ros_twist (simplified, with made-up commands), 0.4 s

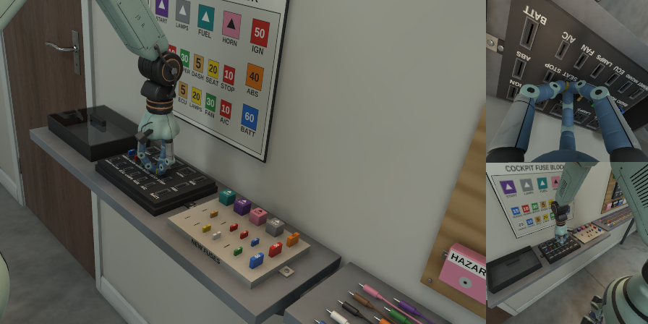R 451 -95 47, 0 0 -100, 27 96 0, 0, tips 0 -10 145, 5 5 144, -5 5 144. Base. Camera -297 -698 552, 80 40 -44, 49 -86 11

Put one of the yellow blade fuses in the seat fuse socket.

twist: {linear: {x: 0.000, y: 0.000, z: -0.014}, angular: {x: 0.00, y: 0.00, z: 0.00}}
gripper: {position: 0.042}
thumb: {thumb_x: 0.000, thumb_y: 0.017, thumb_z: -0.020}
index: {index_x: -0.019, index_y: -0.010, index_z: -0.032}
middle: {middle_x: 0.018, middle_y: -0.010, middle_z: -0.032}
cmd_vel: {linear: {x: 0.000, y: 0.000}, angular: {z: 0.000}}
